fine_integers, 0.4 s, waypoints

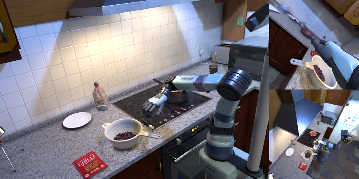R 210 311 166, -7 45 -89, -15 88 46, 0, tips 65 96 80, 23 81 105, 4 84 111, -13 79 106, -31 69 91. Camera -501 869 755, 76 -49 -41, -58 -81 -11
20988,31143,16618,2482,-30059,-7295,0,6461,9565,7962,2308,8054,10453,437,8425,11144,-1329,7866,10593,-3132,6856,9093

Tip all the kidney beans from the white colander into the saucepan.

15174,34878,10107,6912,-28592,-7113,0,6467,9560,7964,2315,8078,10522,433,8483,11225,-1329,7852,10588,-3137,6859,9088
